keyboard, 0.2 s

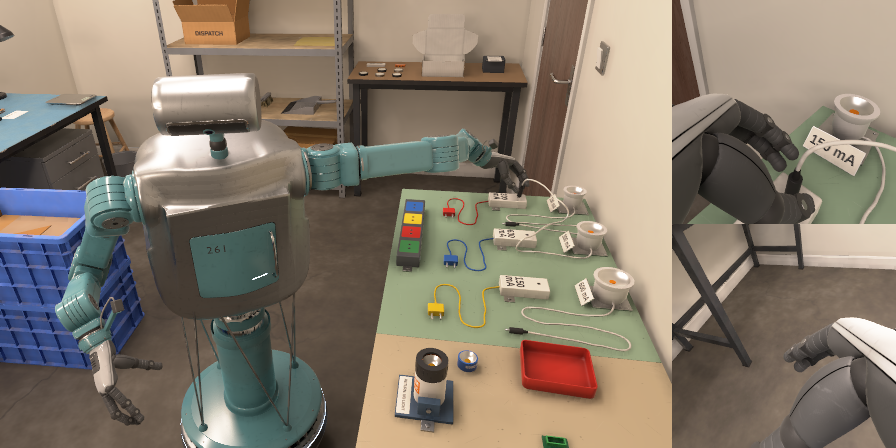R -419 844 784, 73 68 10, -12 26 -96, 96, tips 15 -12 123, 21 106 124, 4 106 125. L 540 728 1462, 48 71 -51, -70 -4 -72, 33, tips 15 -23 124, 24 -71 126, 7 -71 125. Base. Camera 1591, -1 50 87, 100 3 0

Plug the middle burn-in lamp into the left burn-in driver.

L> r2 s1 i7 j6
